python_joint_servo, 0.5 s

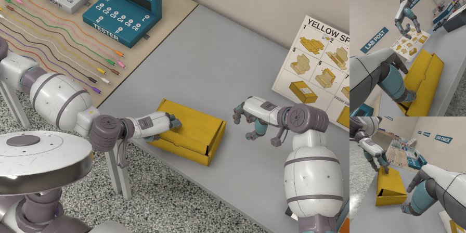R joints 84 53 -51 97 108 -69 -36, 708 -181 192, -10 25 -96, 31 93 21, 22, tips 21 29 153, 22 87 154, 9 54 92. L joints 98 50 -98 139 1 -69 71, 595 31 116, 49 -3 -87, -74 51 -43, 40, tips 22 -15 153, 22 -96 155, 9 -55 93. Torso joints 450. Base. Camera -56 -478 1483, 44 32 -84, 59 -81 0
right.servo_j([1.466, 0.917, -0.895, 1.695, 1.894, -1.204, -0.623])
right.gripper.move(0.022)
right.move_thumb(0.021, 0.029, 0.153)
right.move_index(0.022, 0.087, 0.154)
right.move_middle(0.009, 0.054, 0.092)
left.servo_j([1.707, 0.871, -1.715, 2.422, 0.016, -1.202, 1.241])
left.gripper.move(0.040)
left.move_thumb(0.022, -0.015, 0.153)
left.move_index(0.022, -0.096, 0.155)
left.move_middle(0.009, -0.055, 0.093)
torso.move(0.450)
base.move(0.000, 0.000, 0.000)

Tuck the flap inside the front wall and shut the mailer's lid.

right.gripper.move(0.014)
right.move_thumb(0.021, 0.031, 0.153)
right.move_index(0.022, 0.086, 0.154)
right.move_middle(0.009, 0.054, 0.093)
left.servo_j([1.751, 0.811, -1.625, 2.380, 0.420, -1.324, 1.352])
left.gripper.move(0.035)
left.move_thumb(0.021, -0.019, 0.153)
left.move_index(0.022, -0.094, 0.154)
left.move_middle(0.008, -0.054, 0.093)
